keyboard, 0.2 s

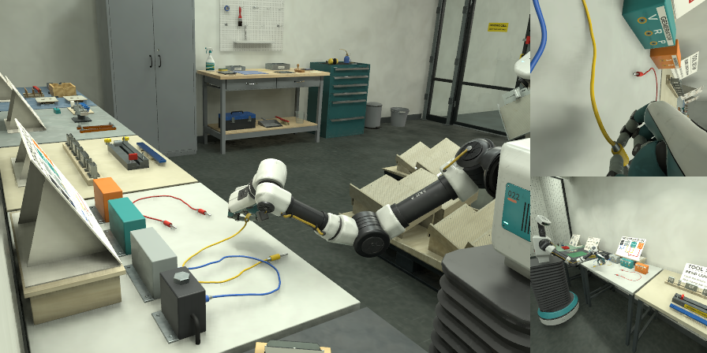R -34 545 1231, 22 79 58, -97 13 19, 4, tips 18 33 106, 19 59 108, 7 45 62, -10 42 56, -22 42 51. Base. Camera 612, 1 32 95, 100 -3 0

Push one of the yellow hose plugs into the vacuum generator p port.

> d2 r3 s4 q8 l1 x3
